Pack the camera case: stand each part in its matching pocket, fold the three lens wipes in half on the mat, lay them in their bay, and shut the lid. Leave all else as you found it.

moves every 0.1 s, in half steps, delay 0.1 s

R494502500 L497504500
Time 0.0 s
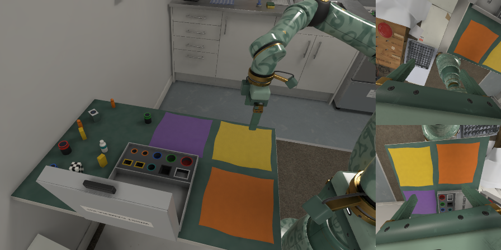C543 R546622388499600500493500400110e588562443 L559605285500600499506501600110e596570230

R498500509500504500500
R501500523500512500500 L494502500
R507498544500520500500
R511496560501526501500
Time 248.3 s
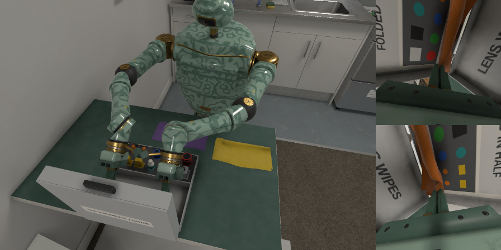C543 R434669346483568428485427434002e433630457 L478669335484567428515574566002e548636414

R509528532520500496500 L508528534521500494500
R508528534520500496500 L508530534521500494500e501500499
R508528534521500494500 L508530534520500496500
R508528534521500494500 L509526532520500496500
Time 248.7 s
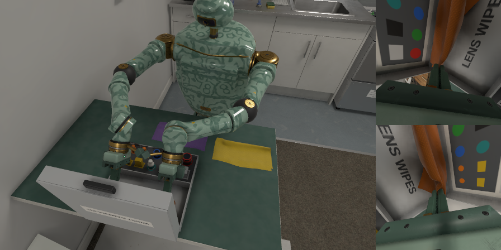C543 R435676353486578439482437424002e431630458 L480676342486578439518563576002e549638413

R508526534522500496500 L508528534522500496500
R508528534522500496500 L508528534522500496500
R508528534521500494500 L508528534521500494500
R508528534520500496500 L508528534521500494500
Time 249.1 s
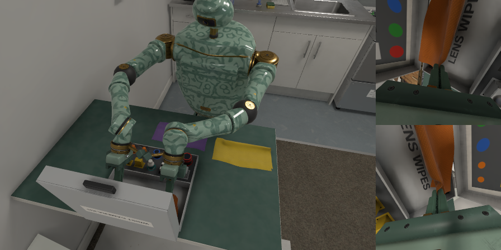C543 R437682360489587452480451415002e431630458 L481682349489587452520549585002e549640413

R508526534520500496500 L508528534521500494500
R508528534521500494500 L508528534520498496500
R508528534522500496500 L508528534520498496500
R509526532520500496500 L508528534521500494500
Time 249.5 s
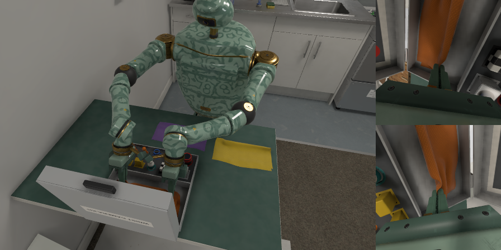C543 R438689367492594466479465409002e432631457 L483689356493594465521535591002e548642414

R509520526517500496500 L506522527517500496500
R504514520513500498500 L504514520513500498500
R501506511 L504506511
R500500506501500499500
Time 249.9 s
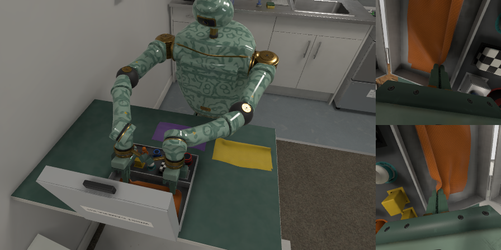C543 R440693371494597476478475405002e434632456 L484693361495597476522524595002e547643415

hold
hold
hold
hold
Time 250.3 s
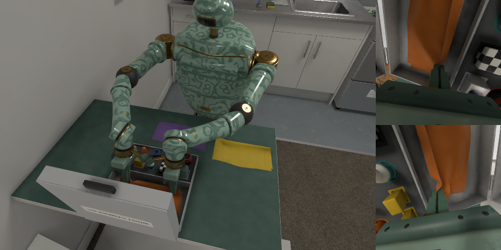C543 R439693372495597476478476405002e434632456 L484693361495597476522524595002e547643415

hold
R501498501500500500516 L501498501500500500516
hold
hold
hold
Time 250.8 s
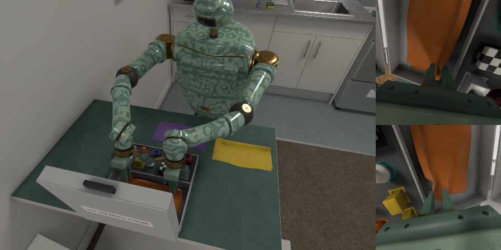C543 R440693372495597476478476405018e434632456 L484693361495597476522524595018e547643415

hold
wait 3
R500486503 L499486504
R500472506 L500472506
R502456507499500501500 L502454507
